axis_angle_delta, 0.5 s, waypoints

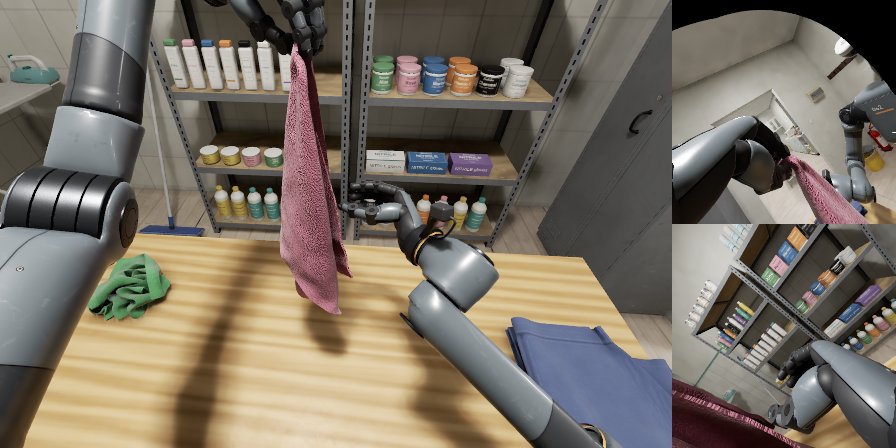R 576 -29 1165, 38 92 -6, 92 -38 -10, 36, tips 17 21 123, 26 73 125, 6 73 124, -15 73 121. L 550 44 1408, -34 -56 -76, 37 66 -65, 0, tips 16 -45 121, 25 -59 125, 6 -56 124, -13 -51 121. Base. Head 0 42. Camera 134 0 1507, 74 0 -67, 0 -100 0

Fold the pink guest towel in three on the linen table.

right position: -0.8 1.4 0.1; rotation: -0.18 0.00 0.98 1.7; gripper: 3.6; thumb: 0.0 -0.1 0.0; index: 0.0 0.0 0.0; middle: 0.0 0.0 0.0; ring: 0.0 0.0 0.0
left position: 0.0 0.0 0.0; thumb: 0.5 -2.1 -1.0; index: -0.2 1.9 -0.8; middle: 0.0 0.7 -0.4; ring: 0.0 0.0 0.0
base: 0.0 0.0 0.0
head: 0.1 0.1
